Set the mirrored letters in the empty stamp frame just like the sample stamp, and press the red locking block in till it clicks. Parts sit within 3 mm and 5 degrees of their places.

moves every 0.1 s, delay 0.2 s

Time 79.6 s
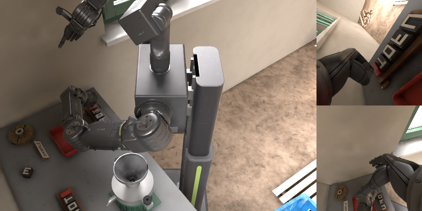C548 R409677496438575478498526596081t513490603i518589604m503590605r489590602l476588586e486619534 L419778503480594529418500442000t519463568i515461604m505463563r492466556l481468550e432718413

L501506499t499500500i500499500
L501507498i500499500
L500509498i499497501
L500512498i499496502
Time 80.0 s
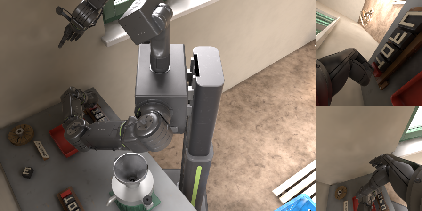C548 R409677496438575478498526596081t513490603i518589604m503590605r489590602l476588586e486619534 L419780504480594529418500442000t518463568i515463604m505463563r492467556l481468550e433719413

L500513498i499494502
L499514498
L498515497
Li499492503
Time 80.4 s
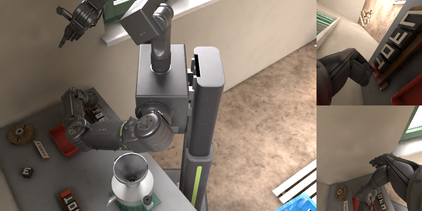C548 R409677496438575478498526596081t513490603i518589604m503590605r489590602l476588586e486619534 L419780504480593530418501442000t518464568i515464603m505463563r492467556l481468550e433720414

L498515496i498491503
Li498490503
Li498491503
Li498489504
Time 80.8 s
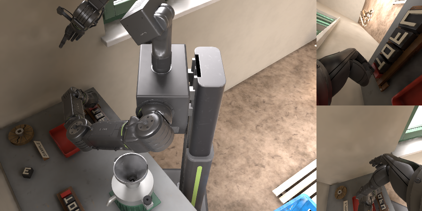C548 R409677496438575478498526596081t513490603i518589604m503590605r489590602l476588586e486619534 L419780504479593530418500442000t518463568i515465603m505463563r492467556l481468550e433720414

L499513497i498488504
L500504498499500500500
L501492498i498489503
L505478494500500500500i498488503
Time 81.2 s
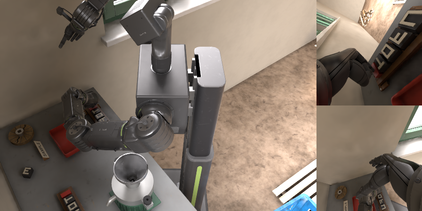C548 R409677496438575478498526596081t513490603i518589604m503590605r489590602l476588586e486619534 L419780504479593530418500442000t518463568i515464603m505463563r492467556l481468550e433720414

L511464489i498490503
L518455478i500501500
L522454470i501504499
L522459468i501506498
